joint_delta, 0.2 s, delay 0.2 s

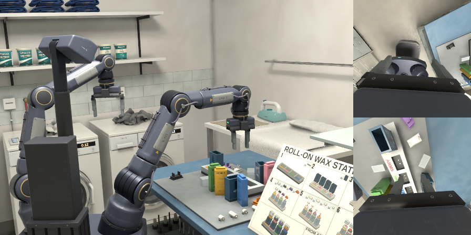R joints 31 19 -26 56 -3 91 -74, 331 -621 162, 0 0 -100, 32 -95 0, 46. L joints -51 34 2 48 -14 113 48, 373 -56 311, 0 0 -100, 0 -100 0, 110. Torso joints 429. Base. Camera -1294 -471 622, 98 7 -20, 6 -100 -4

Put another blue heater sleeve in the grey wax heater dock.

R637566482405575512456500 L501500500500500500499500 B500500500
